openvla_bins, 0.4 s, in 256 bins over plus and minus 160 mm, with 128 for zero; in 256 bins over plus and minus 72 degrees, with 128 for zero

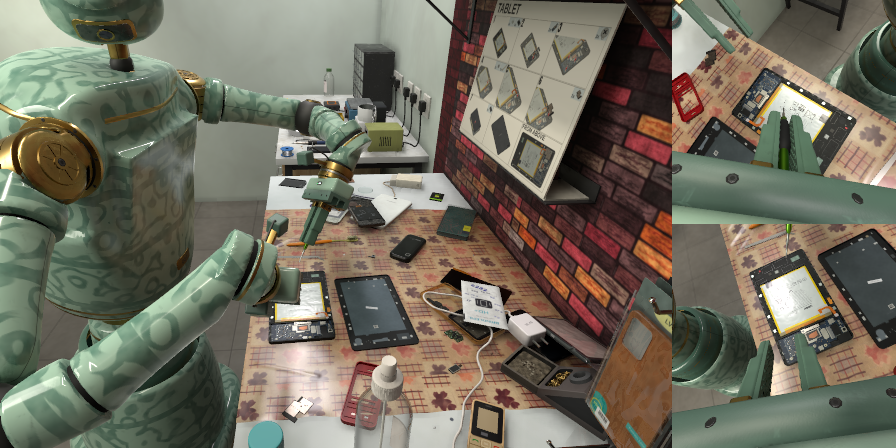R -103 119 697, 4 32 95, 100 6 -6, 24. L -54 27 816, -38 92 -11, -50 -10 86, 10. Base. Camera 553, 1 -88 -48

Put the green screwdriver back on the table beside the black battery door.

160 72 177 128 128 128 56 139 107 147 134 51 119 0 128 128 128
